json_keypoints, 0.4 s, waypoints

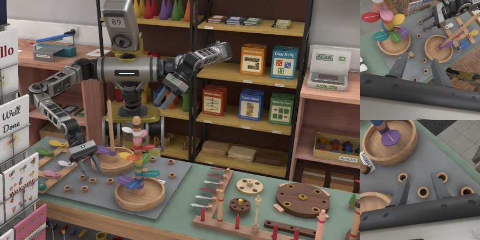R 632 -83 929, 53 49 -69, 68 -73 0, 48. L 516 182 1171, 30 -59 -75, -89 -45 0, 52. Base. Camera 2018 259 1800, -91 0 -42, 0 100 0
{"right": {"points": [568.8, -142.4, 1011.7, 609.2, -58.1, 929.1, 655.7, -108.0, 929.0]}, "left": {"points": [480.2, 253.2, 1260.9, 484.3, 165.6, 1171.4, 548.3, 198.1, 1171.3]}, "base": [0.0, 0.0, 0.000]}

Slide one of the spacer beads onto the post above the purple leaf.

{"right": {"points": [555.0, -160.8, 1008.7, 590.2, -74.3, 926.0, 639.6, -121.3, 926.0]}, "base": [-0.1, 0.0, 0.000]}
